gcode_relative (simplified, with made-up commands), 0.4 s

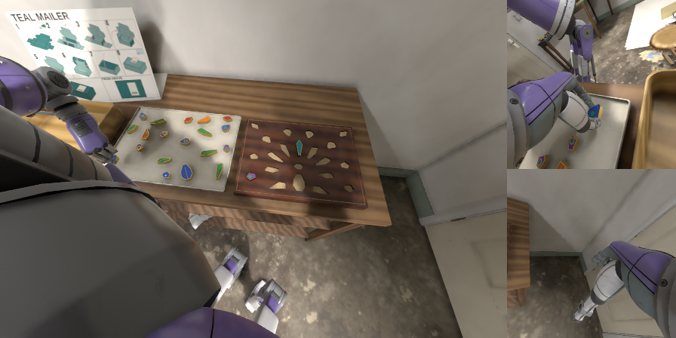R 401 -359 342, 1 0 -100, 99 -17 1, 96, tips 15 -12 123, 21 106 124, 4 106 125, -13 107 122. L 86 588 49, 0 1 -100, 26 97 0, 11, tips 15 -27 124, 16 -64 125, 6 -44 64, -10 -42 56. Base. Head 37 62. Camera 136 39 518, 38 29 -88, 61 -79 0

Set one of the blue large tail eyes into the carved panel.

T2 G91 G1 X59.2 Y-55.2 Z21.3 A-0.4 B0.1 C0.8 S0.0
T2 M100 (middle) 0.0 -2.0 -0.6
T2 M100 (ring) 0.0 -1.2 -0.4
